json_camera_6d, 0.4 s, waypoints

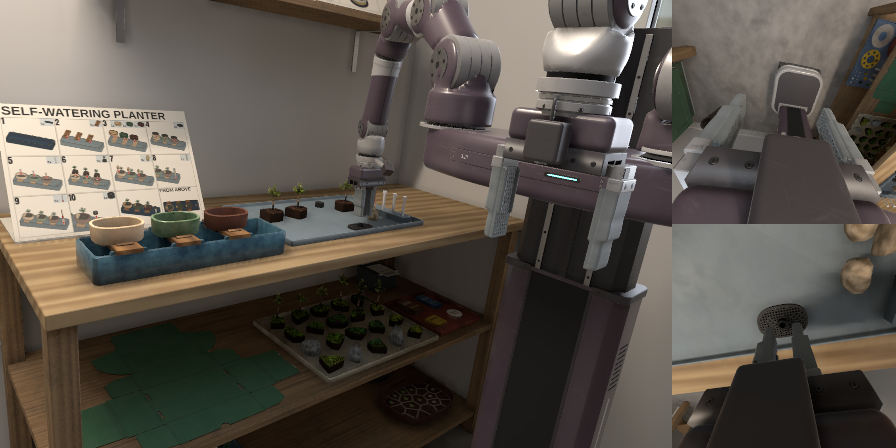R 73 -35 1358, -10 96 27, 76 -10 65, 23. L 205 15 495, -10 96 27, -65 -27 71, 94. Base. Camera 380, 10 -96 -27
{"right": {"position": [0.073, -0.035, 1.358], "rotation": [-0.646, -0.266, 0.715, 0.757, -0.100, 0.646], "gripper": 0.023}, "left": {"position": [0.205, 0.015, 0.495], "rotation": [-0.757, 0.104, -0.645, -0.646, -0.269, 0.714], "gripper": 0.094}, "base": [0.000, 0.000, 0.000]}

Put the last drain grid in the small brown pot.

{"right": {"position": [0.068, -0.006, 1.366], "rotation": [-0.646, -0.267, 0.716, 0.757, -0.100, 0.646], "gripper": 0.023}, "left": {"position": [0.205, 0.015, 0.495], "rotation": [-0.757, 0.105, -0.645, -0.646, -0.268, 0.715], "gripper": 0.094}, "base": [0.000, 0.000, 0.000]}
